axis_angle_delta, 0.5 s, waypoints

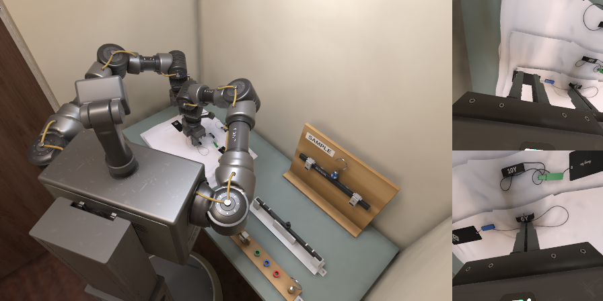R 506 32 36, 0 0 -100, -51 -86 0, 2. L 617 137 79, 0 0 -100, -51 -86 0, 19. Base. Camera -264 -347 1005, 61 18 -77, 32 -95 3

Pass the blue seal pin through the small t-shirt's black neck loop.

right position: 0.6 -0.4 0.0; gripper: 0.0
left position: 0.0 0.0 0.0
base: 0.0 0.0 0.0
